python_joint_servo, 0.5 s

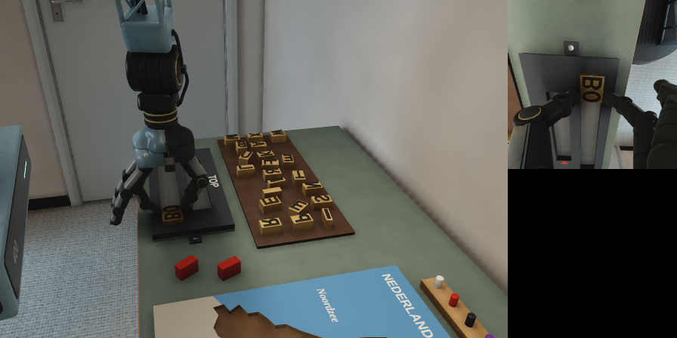R joints -23 30 12 140 -32 12 -108, 401 227 35, 0 0 -100, -99 14 0, 40, tips 0 -34 175, 30 105 170, 0 30 177, -30 105 171. Torso joints 495. Camera 285 -516 536, 32 81 -50, 93 -37 1
arm.servo_j([-0.401, 0.532, 0.209, 2.444, -0.555, 0.208, -1.877])
arm.gripper.move(0.040)
arm.move_thumb(0.000, -0.034, 0.175)
arm.move_index(0.030, 0.105, 0.170)
arm.move_middle(0.000, 0.030, 0.177)
arm.move_ring(-0.030, 0.105, 0.171)
torso.move(0.495)

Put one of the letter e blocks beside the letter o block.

arm.servo_j([-0.281, 0.486, 0.266, 2.393, -0.414, 0.304, -1.813])
arm.gripper.move(0.043)
arm.move_thumb(0.000, -0.034, 0.176)
arm.move_index(0.030, 0.121, 0.160)
arm.move_middle(0.000, 0.032, 0.178)
arm.move_ring(-0.030, 0.123, 0.159)
